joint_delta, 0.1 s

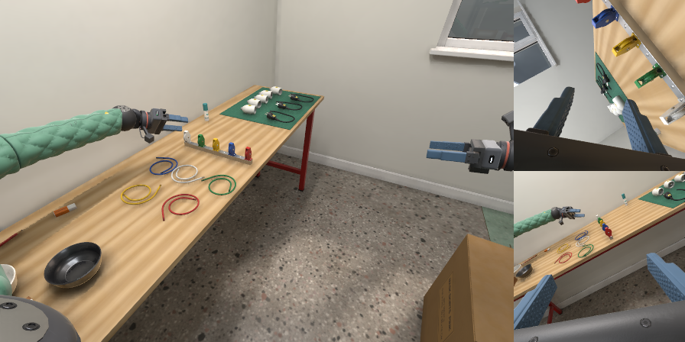R joints 51 36 -38 94 -64 59 -38, 859 -89 1066, 10 97 -20, 96 -15 -24, 110. L joints 44 81 -50 79 -28 37 154, 834 742 966, 80 -50 -33, 12 67 -73, 60. Torso joints 630. Camera 140 45 1406, 72 38 -58, 46 -89 0

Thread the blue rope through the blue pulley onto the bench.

L544492474477393564514500
